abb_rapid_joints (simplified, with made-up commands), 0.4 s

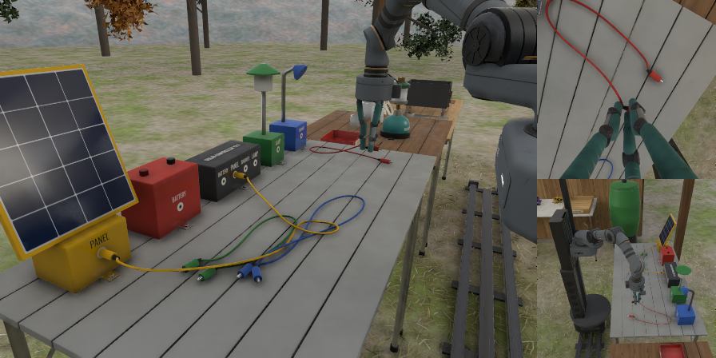R joints 46 8 58 72 -15 58 135, 445 -486 870, 1 0 -100, -42 -91 0, 16. Torso joints 789. Base. Camera 215 625 1195, 42 -83 -36, -89 -45 0
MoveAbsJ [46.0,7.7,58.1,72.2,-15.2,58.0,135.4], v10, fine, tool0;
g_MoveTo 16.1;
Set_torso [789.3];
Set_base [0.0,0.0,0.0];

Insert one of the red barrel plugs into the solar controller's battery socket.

MoveAbsJ [44.6,1.3,52.3,85.7,-12.4,49.1,113.6], v200, fine, tool0;
g_MoveTo 0.0;
